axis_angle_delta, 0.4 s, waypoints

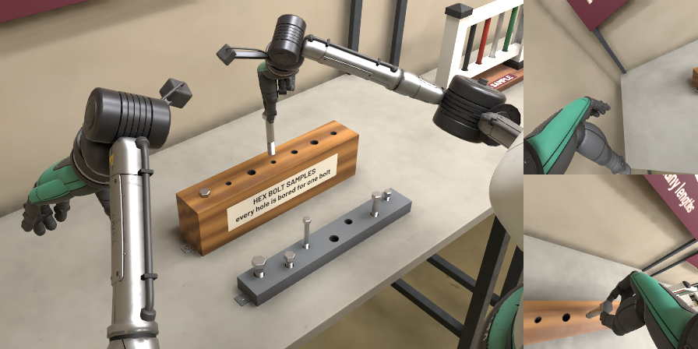R 613 -377 237, 0 0 -100, 61 -79 0, 10, tips 16 28 124, 15 62 125, 7 45 63, -10 43 56, -22 42 50. L 578 145 353, 0 0 -100, -100 0 0, 96, tips 15 12 123, 21 -106 124, 4 -106 125, -13 -107 122, -28 -104 102. Base. Camera 132 515 837, 39 -70 -60, -88 -48 -1

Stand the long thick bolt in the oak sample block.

right position: -4.9 -11.4 -1.6; rotation: 0.01 0.71 -0.70 0.7; gripper: 0.0; thumb: 0.1 1.4 -0.4; index: 0.2 -1.3 -0.4; middle: 0.0 0.0 0.0; ring: 0.0 0.0 0.0; little: 0.1 0.0 0.0
left position: -0.1 -0.1 0.1; rotation: 0.55 -0.83 0.04 0.1
base: 0.0 0.0 0.0
